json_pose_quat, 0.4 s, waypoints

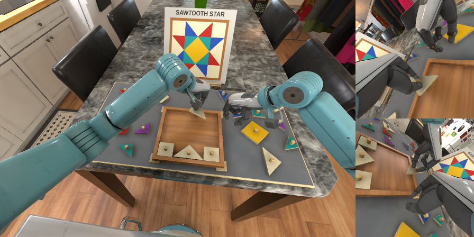R 487 -133 983, 0 2 -100, 62 79 2, 10, tips 16 29 125, 15 65 125, 6 44 74. L 530 -12 989, 2 -1 -100, -80 60 -2, 0, tips 15 -36 124, 16 -58 125, 7 -44 64. Base. Camera 124 10 1418, 62 8 -78, 13 -99 0
{"right": {"position": [0.487, -0.133, 0.983], "rotation": [0.000, -0.328, -0.945, -0.009], "gripper": 0.010, "thumb": [0.016, 0.029, 0.125], "index": [0.015, 0.065, 0.125], "middle": [0.006, 0.044, 0.074]}, "left": {"position": [0.530, -0.012, 0.989], "rotation": [0.005, -0.447, 0.894, -0.008], "gripper": 0.000, "thumb": [0.015, -0.036, 0.124], "index": [0.016, -0.058, 0.125], "middle": [0.007, -0.044, 0.064]}, "base": [0.000, 0.000, 0.000]}

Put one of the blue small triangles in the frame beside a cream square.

{"right": {"position": [0.554, -0.170, 0.979], "rotation": [-0.001, -0.372, -0.928, -0.001], "gripper": 0.011, "thumb": [0.015, 0.029, 0.125]}, "left": {"position": [0.465, -0.061, 0.985], "rotation": [0.000, -0.328, 0.945, -0.015], "thumb": [0.016, -0.042, 0.122], "index": [0.017, -0.052, 0.123], "middle": [0.007, -0.045, 0.063]}}
